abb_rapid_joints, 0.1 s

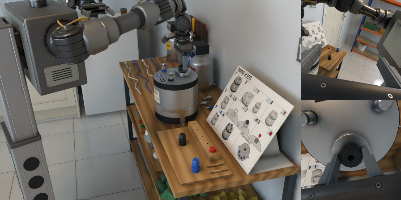R joints 98 -7 -114 44 -78 24 157, 642 -58 250, 0 0 -100, 26 96 0, 43. L joints 30 53 10 128 -65 45 -96, 376 230 487, -4 -99 -11, -100 3 7, 110. Torso joints 794. Camera -233 -1286 833, 44 78 -45, 86 -51 -5
T_ROB_R: MoveAbsJ [98.4,-6.7,-114.2,44.5,-78.0,23.7,157.1], vmax, fine, tool0;
T_ROB_R: g_MoveTo 43.1;
T_ROB_L: MoveAbsJ [30.0,53.0,9.6,128.0,-64.5,45.3,-95.8], vmax, fine, tool0;
T_ROB_L: g_MoveTo 110.0;
Set_torso [794.4];

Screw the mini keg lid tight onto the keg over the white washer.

T_ROB_R: MoveAbsJ [98.4,-6.8,-114.2,44.3,-78.0,23.8,157.0], vmax, fine, tool0;
T_ROB_R: g_MoveTo 54.1;
